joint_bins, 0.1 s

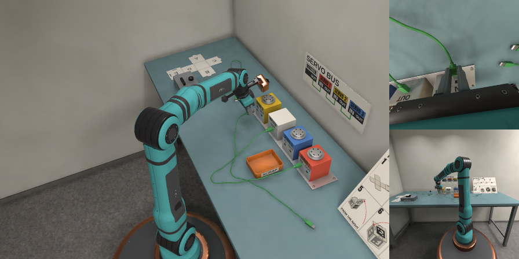R joints -31 0 111 -11 57 42, 614 294 860, 26 -3 -97, 10 99 0, 14. Base. Camera -64 -803 2000, 24 68 -69, 89 -43 -12

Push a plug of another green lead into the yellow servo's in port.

129 129 127 128 128 127 0 128 128 128
